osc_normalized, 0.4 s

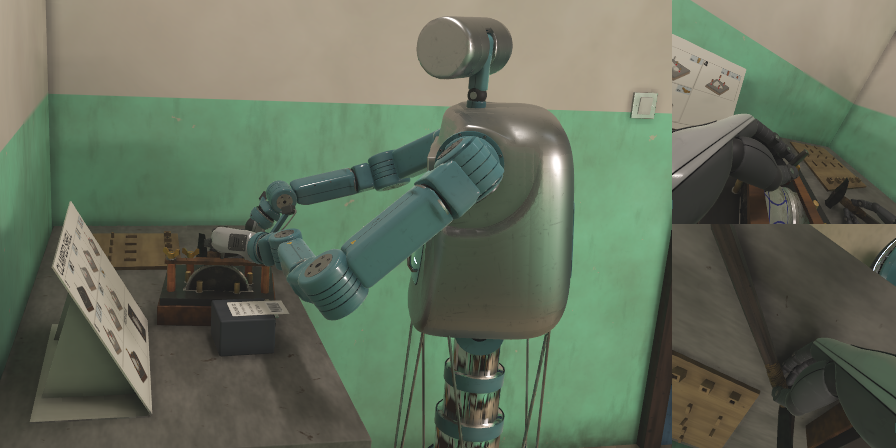R 668 -291 892, 95 19 -24, -26 8 -96, 16, tips 17 44 121, 23 77 127, 5 74 123. L 558 -18 1005, 38 -86 -34, -92 -36 -13, 2, tips 16 -39 124, 23 -56 126, 4 -57 126. Base. Camera 41 1708 1535, 15 -95 -26, -98 -17 6

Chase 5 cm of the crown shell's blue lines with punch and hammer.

[0.001, 0.000, -0.005, 0.000, 0.000, 0.000, 0.68, 0.008, 0.003, 0.002, 0.000, -0.040, 0.000, -0.012, 0.012, 0.031, 0.000, 0.000, 0.000, 0.000, 0.000, 0.000, 1.00, 0.000, 0.000, 0.000, 0.000, 0.000, 0.000, 0.000, 0.000, 0.000, 0.000, 0.000, 0.000]
